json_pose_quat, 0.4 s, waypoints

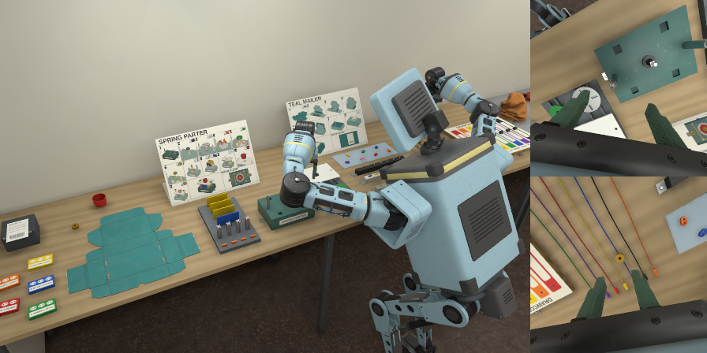R 533 -571 979, 0 0 -100, 48 88 0, 40. L 521 264 973, 0 2 -100, 76 65 1, 85. Base. Camera -564 1241 2002, 66 -48 -58, -59 -80 -1
{"right": {"position": [0.533, -0.571, 0.979], "rotation": [0.002, -0.246, -0.969, 0.001], "gripper": 0.040}, "left": {"position": [0.521, 0.264, 0.973], "rotation": [0.005, -0.420, -0.908, -0.006], "gripper": 0.085}, "base": [0.000, 0.000, 0.000]}

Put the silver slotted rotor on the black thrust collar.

{"right": {"position": [0.533, -0.571, 0.980]}, "left": {"position": [0.519, 0.186, 0.954], "rotation": [0.001, -0.274, -0.962, -0.005], "gripper": 0.095}}
